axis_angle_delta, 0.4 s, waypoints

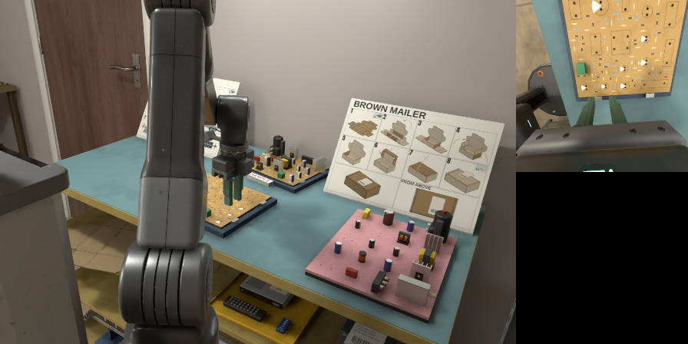R 471 183 80, 0 1 -100, 100 -5 0, 26. Base. Camera -286 -362 568, 77 49 -41, 54 -84 3

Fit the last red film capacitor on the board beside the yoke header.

position: -1.8 -14.9 -0.1; rotation: -0.19 0.00 0.98 2.3
base: 0.0 0.0 0.0
